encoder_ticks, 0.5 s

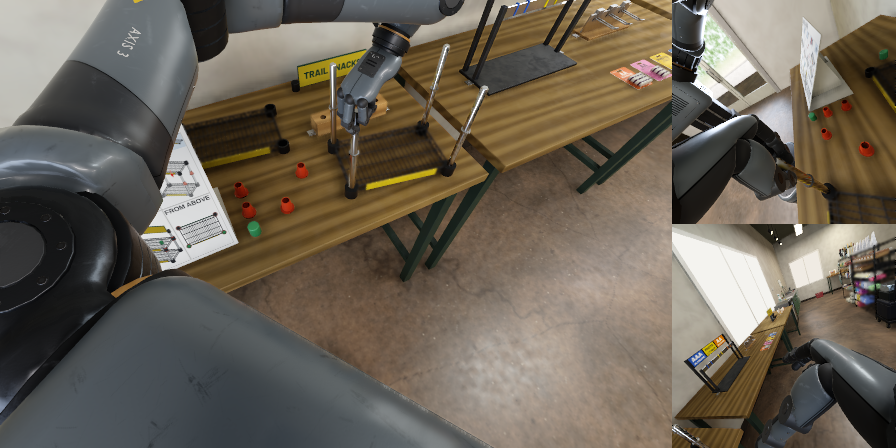R joints -9 41 47 131 -115 76 -114, 465 -345 411, 59 61 -53, 72 -70 0, 96, tips 17 -13 122, 29 106 123, 6 107 125, -18 107 121. L joints 89 50 -87 75 118 -112 -150, 564 232 237, 2 1 -100, 97 -23 2, 10, tips 17 -31 124, 24 -58 125, 6 -58 124, -14 -43 57. Torso joints 752. Base. Camera 110 32 642, 47 25 -85, 47 -88 0
1946,2517,2584,3544,744,2911,753,96,17,-13,122,29,106,123,6,107,125,-18,107,121,3060,2620,1057,2905,3393,769,343,10,17,-31,124,24,-58,125,6,-58,124,-14,-43,57,752,0,0,2048

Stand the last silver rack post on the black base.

1946,2517,2584,3544,743,2911,753,96,17,-13,122,29,106,124,6,107,125,-18,107,121,3063,2616,1052,2906,3389,769,340,21,17,-29,124,25,-66,125,6,-65,124,-13,-41,63,752,0,0,2048
